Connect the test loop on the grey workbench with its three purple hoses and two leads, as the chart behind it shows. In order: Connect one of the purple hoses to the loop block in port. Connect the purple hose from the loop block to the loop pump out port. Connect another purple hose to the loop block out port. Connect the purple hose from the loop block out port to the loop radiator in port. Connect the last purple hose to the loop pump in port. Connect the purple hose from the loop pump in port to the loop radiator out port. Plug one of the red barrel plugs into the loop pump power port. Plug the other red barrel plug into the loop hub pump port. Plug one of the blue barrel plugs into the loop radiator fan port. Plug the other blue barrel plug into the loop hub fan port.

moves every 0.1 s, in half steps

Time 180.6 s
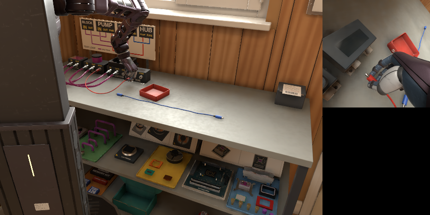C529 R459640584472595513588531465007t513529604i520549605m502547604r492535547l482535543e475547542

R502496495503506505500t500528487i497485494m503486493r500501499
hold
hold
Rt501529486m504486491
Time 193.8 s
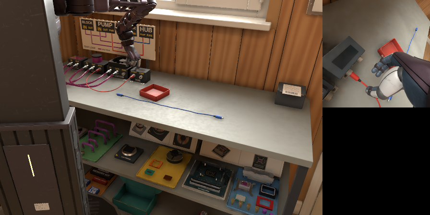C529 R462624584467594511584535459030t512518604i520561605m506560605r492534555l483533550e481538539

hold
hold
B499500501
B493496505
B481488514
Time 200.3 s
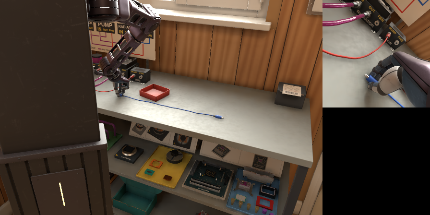C529 R451647551500600500542500591008t512527604i520548606m505548605r492534554l482533549e486553521

Rl501500498
R499500498t502517494r500500498l501500498
R501486497r500500498
R501466497r500500498l500500498
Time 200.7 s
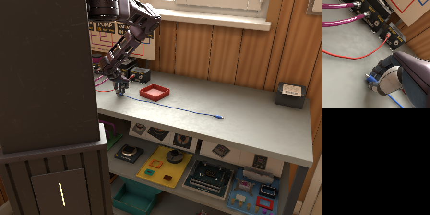C529 R452645551500600500541500591008t512528604i520548605m505548605r492534552l483533547e486552521

R499440498496504501500
R497428499492508502500r500500498l500500498
R496444499483512507500
R498468501476518512500
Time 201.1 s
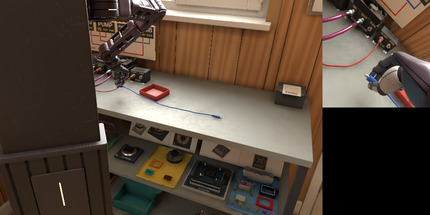C529 R451634551496600492547509588008t512528604i520548605m505548605r492534550l482533545e491544522

R498486501473522515500r500501498l500501499
R496492501474522517500
R496494499476524518500
R495494497478528517500
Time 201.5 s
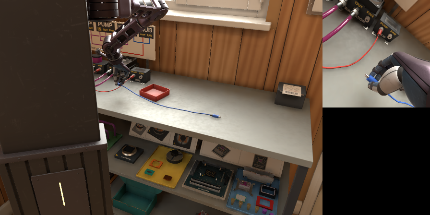C529 R450632551482596477558530576008t512528604i520548605m505548605r492535548l482534544e493541521

R495496497482530516500r499501499l500501499
R495498497487532512500
R494498495490534509500
R494498494494532506500
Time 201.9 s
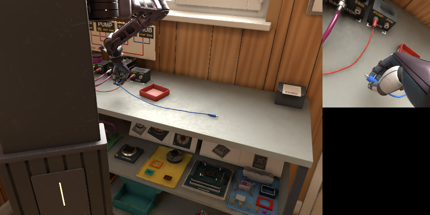C529 R449632550468591474571541557008t512528604i520548605m505548605r491535547l482535543e494542521

R496498495497526503500
R496498495498518501500
R497498497500510500500
hold
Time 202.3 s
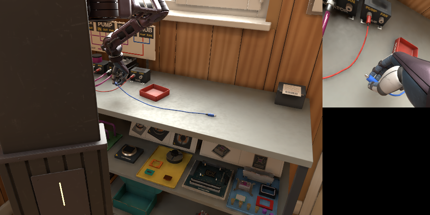C529 R448631550464590477576543549008t512528604i520548605m505548605r491535547l482535543e494542521

hold
hold
B504502499
B514507497
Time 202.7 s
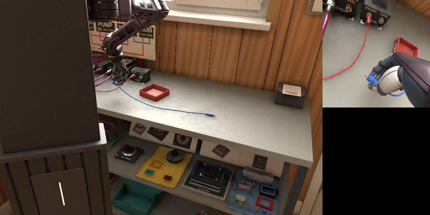C529 R448631550464591477576542549008t512528604i520548605m505548605r491535547l482535543e493542521

Rt501516494m500492496r500501499 B528513494
B540518492
B549523491
B551524490
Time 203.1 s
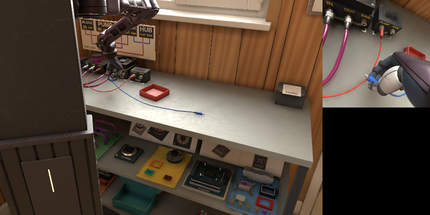C529 R438631565464591478578542547008t512528604i520548605m505548605r491536547l482535543e484542532

B548522491
B539518492
B526512495
hold
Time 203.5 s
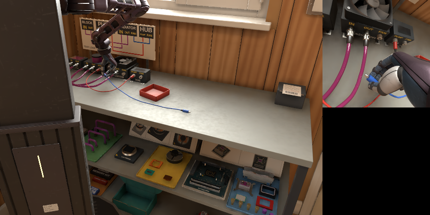C529 R430632577463591479579542545008t512528604i520548605m506548605r491536547l482535543e475542545

hold
hold
B501500500
hold
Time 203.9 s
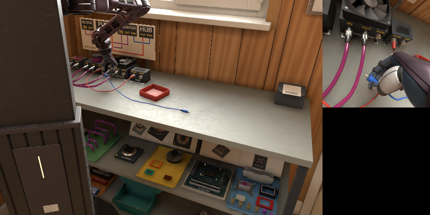C529 R431631576463591479578542545008t512528604i520548605m506548605r491536547l482535543e475542545

hold
hold
hold
hold
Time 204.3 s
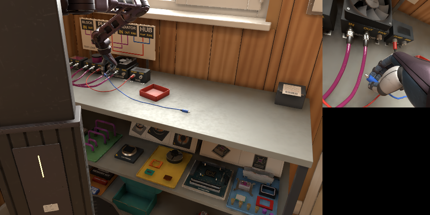C529 R431631577463591479578542545008t512528604i520548605m506548605r491536547l482535543e474542545

hold
hold
R499498498500506500500
R499498498500512500500
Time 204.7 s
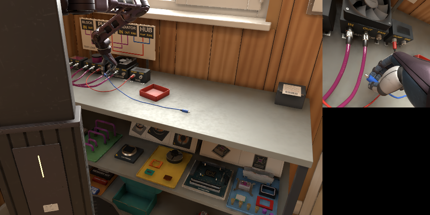C529 R431631577463591480580542543008t512528604i520548605m506548605r491536547l482535543e474542545

R502500499502522499500
R502500499501530497500
R502498499501534497500
R502498499499536498500
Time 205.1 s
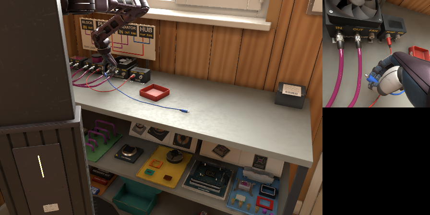C529 R431631577461591488587541526008t512528604i520548605m506548605r491536547l482535543e474543546

R502498499499538498500
R504500499501538497500
R502498499501536497500
R502498499501536497500
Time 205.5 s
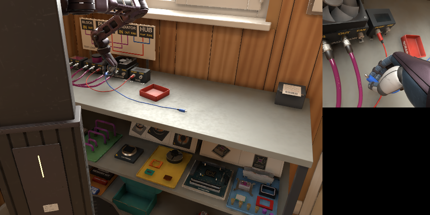C529 R432631578460592499592540502008t512528604i520548605m506548605r491536547l482535543e473544546

R502500499499538498500
R506502500499538498500
R515506499501536496500
R524512502500536494500
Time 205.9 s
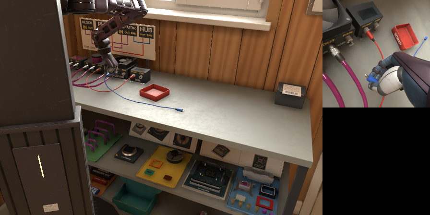C529 R434632578462592508590538481008t512528604i520548605m506548605r491536547l482535543e473545546

R536520510500534494500
R542526523500528494500
R539524537500518494500
R531518544
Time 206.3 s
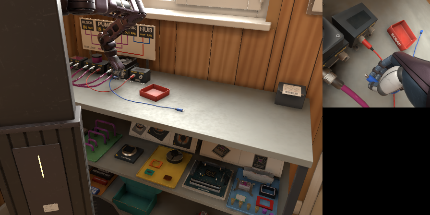C529 R443637584469594514586534463008t512528604i520548605m506548605r491536547l482535543e471549546

R521512541499502498500
R516510532
R509506518
R502500506502500499500
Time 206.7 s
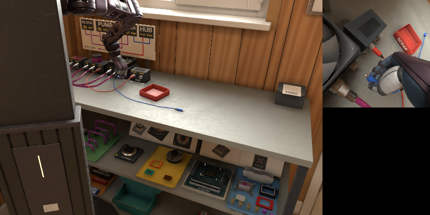C529 R446639590469594514586534462008t512528604i520548605m506548605r491536547l482535543e467551547

hold
hold
hold
R503500508500502500500
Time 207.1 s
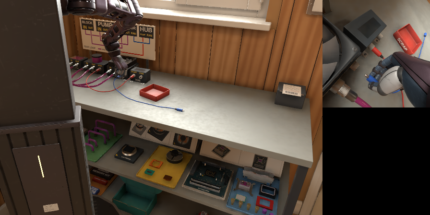C529 R446639590470594515586534462008t512528604i520548605m506548605r491536547l482535543e468551547

R507500514499502503500t502516495m499491496
R509498518497502503500
R508498516496502501500
R503498509498502501500
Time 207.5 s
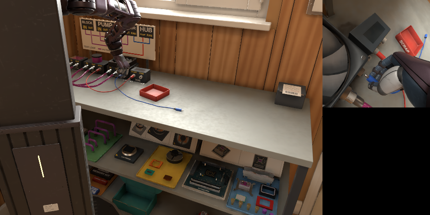C529 R447639594468594513585534460008t512528604i520548605m505548605r491536547l482535543e465552548

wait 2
R499498498
hold
R500498500
R501498502499498498500
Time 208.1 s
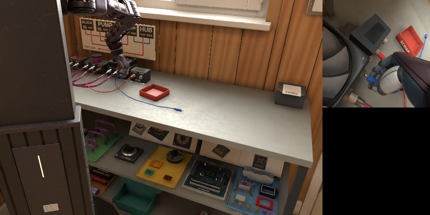C529 R448639595468594513585534460008t512528604i520548605m505548605r491536547l482535543e465552548

R501498504
R501498504500498500500
R500498506
R500498506
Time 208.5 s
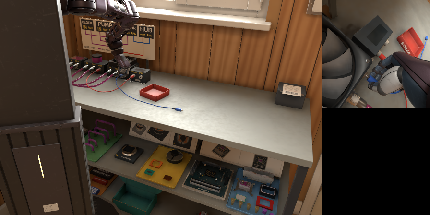C529 R448639596468594512586534461008t512528604i520548605m505548605r491536547l482535543e464552548

R500498506
hold
hold
R500498506t504520492i498490496m500489494
R501498508t506532483i497483492m499483490r500500501
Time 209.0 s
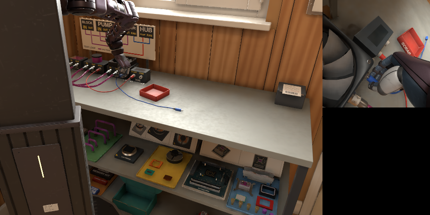C529 R448639596468594512586534461008t511528604i519548605m505548605r491536547l482535543e463553548

R500498513t507539477i496479490m498479487
R502498516t507538477
R504498516
Ri496479489m498478486r500500499
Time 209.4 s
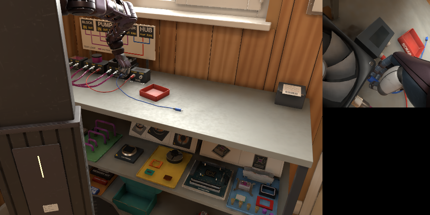C529 R449639597468594512586534461006t510530604i520548605m506548605r492536548l482535543e462554548

hold
R498496511
Rt510538477
hold
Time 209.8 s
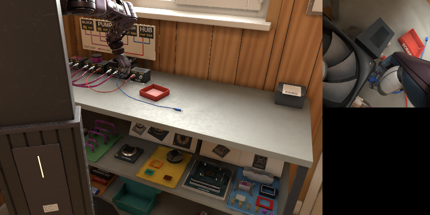C529 R449639597468594512586534461006t509530604i519548605m505548605r492536547l482535543e462554548

hold
R498496513
R497496516
hold
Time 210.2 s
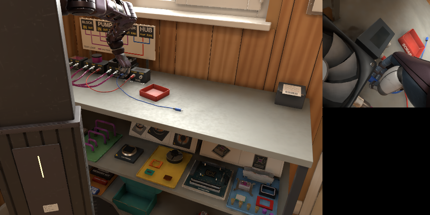C529 R449639598468594512586534461006t510530604i519548605m505548605r492536547l482535543e461554549

R498498511
hold
hold
R496496506
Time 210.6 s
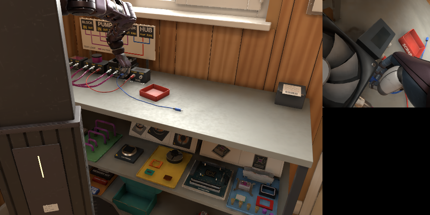C529 R449639598468594512586534461006t510530604i519548605m505548605r492536547l482535543e461554549

R492496503
R492498501
R491496499
hold
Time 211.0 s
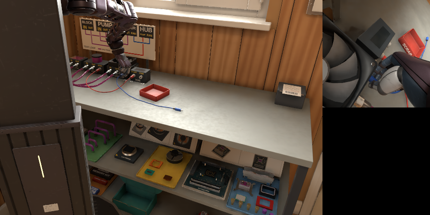C529 R449639598469594512585534461006t512530604i519548606m505548605r492536547l482535543e462553549

hold
hold
R494498502
R495498504
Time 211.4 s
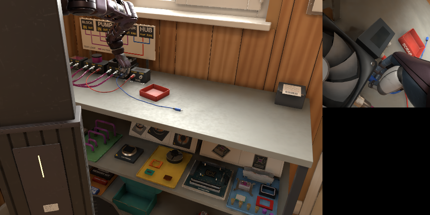C529 R449639598469594512586534461006t512530604i519549606m505548605r492536547l482535543e462553549

R496498506
hold
hold
R494498502t508535479
Rt506527487i498484493m499483490
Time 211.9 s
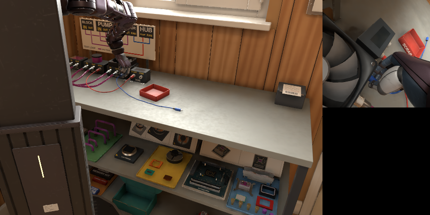C529 R449639598469594512586534461006t512530604i519549606m505548605r492536547l482535543e461554549

Rt502510497i499494498m500494497
R494498502t500499500i499501500m500501500
R494498502t499497500i499503500m500503500
Rt500495500i500504500m499504500
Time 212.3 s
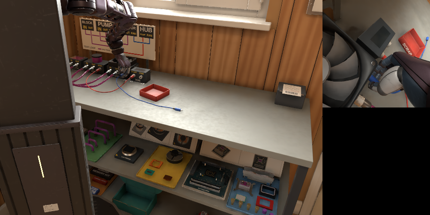C529 R448639598468594512586534461011t512528604i519552606m505551606r492536547l482535543e462553549

Rt500491500i500507499m500507499r500500503l500500502
Rt501494500i500507499m500507499r500499503l500499503
Rr500498506l501498505
Ri501501500m500501500r500499504l500499503
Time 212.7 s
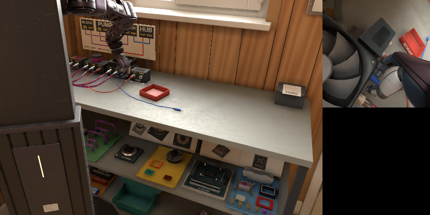C529 R448639598468594513586534461025t512521604i519559605m505559605r492535550l482534546e461553549

Ri501498500m500499500r500500503l500500503
Rr500500502l500500501
Rl500500501
Rt500501500l500500501
Rr500500501
Rr500500501
hold
R498498494l501499501
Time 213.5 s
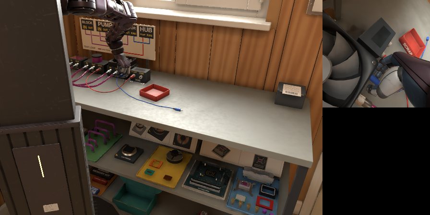C529 R448639598468594513586534461023t513522604i520557605m505558605r492534555l482534549e462553549

R498498488502500499500
R497498486504500499500t500504500i500496500m500496500
hold
Ri500496500m500496500
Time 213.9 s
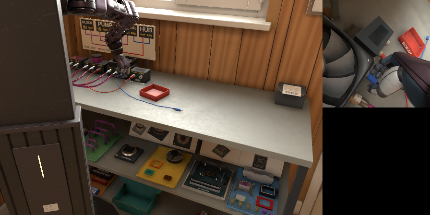C529 R448639596469594514586534461018t513524604i520554605m505555605r492534555l482533550e464553548

Rt500503500i500496500m500496500
Rt500503500i500496500m500496500
Ri500496500m500496500
Rt500503500i499500500m500496500
